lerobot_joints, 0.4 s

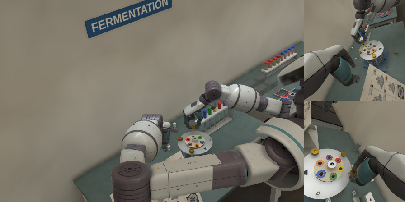R joints 55 29 -44 107 48 -78 6, 677 -23 234, 0 -1 -100, 71 71 0, 10, tips 22 36 153, 24 78 155, 9 56 78. L joints 126 69 -123 121 90 -40 2, 582 247 328, -1 0 -100, -67 74 1, 18, tips 21 -31 153, 23 -85 155, 9 -54 93. Torso joints 543. Base. Camera -386 929 1378, 70 -46 -55, -61 -78 -12
{"right_j1.pos": 54.9, "right_j2.pos": 29.3, "right_j3.pos": -43.6, "right_j4.pos": 106.6, "right_j5.pos": 48.3, "right_j6.pos": -77.6, "right_j7.pos": 6.2, "right_grip.pos": 8, "right_thumb_x.pos": 22.1, "right_thumb_y.pos": 36.4, "right_thumb_z.pos": 152.8, "right_index_x.pos": 23.9, "right_index_y.pos": 77.6, "right_index_z.pos": 154.5, "right_middle_x.pos": 8.7, "right_middle_y.pos": 56.1, "right_middle_z.pos": 78.4, "left_j1.pos": 125.7, "left_j2.pos": 69.4, "left_j3.pos": -122.9, "left_j4.pos": 121.1, "left_j5.pos": 90.0, "left_j6.pos": -39.7, "left_j7.pos": 1.9, "left_grip.pos": 16, "left_thumb_x.pos": 21.2, "left_thumb_y.pos": -30.8, "left_thumb_z.pos": 153.1, "left_index_x.pos": 22.7, "left_index_y.pos": -85.3, "left_index_z.pos": 154.9, "left_middle_x.pos": 8.6, "left_middle_y.pos": -54.0, "left_middle_z.pos": 93.0, "t1.pos": 542.8, "forward.pos": 0.0, "left.pos": 0.0, "turn_left.pos": 0.0}

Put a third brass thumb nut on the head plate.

{"right_j1.pos": 54.8, "right_j2.pos": 29.1, "right_j3.pos": -43.7, "right_j4.pos": 106.6, "right_j5.pos": 48.1, "right_j6.pos": -77.4, "right_j7.pos": 6.2, "right_grip.pos": 0, "right_thumb_x.pos": 23.4, "right_thumb_y.pos": 49.4, "right_thumb_z.pos": 149.6, "right_index_x.pos": 25.3, "right_index_y.pos": 65.5, "right_index_z.pos": 151.0, "right_middle_x.pos": 8.7, "right_middle_y.pos": 55.5, "right_middle_z.pos": 79.0, "left_j1.pos": 125.7, "left_j2.pos": 69.4, "left_j3.pos": -122.9, "left_j4.pos": 121.1, "left_j5.pos": 90.0, "left_j6.pos": -39.6, "left_j7.pos": 2.0, "left_grip.pos": 15, "left_thumb_x.pos": 21.5, "left_thumb_y.pos": -30.8, "left_thumb_z.pos": 153.1, "left_index_x.pos": 22.6, "left_index_y.pos": -85.1, "left_index_z.pos": 154.9, "left_middle_x.pos": 8.6, "left_middle_y.pos": -54.1, "left_middle_z.pos": 93.2, "t1.pos": 542.9, "forward.pos": 0.0, "left.pos": 0.1, "turn_left.pos": 0.0}
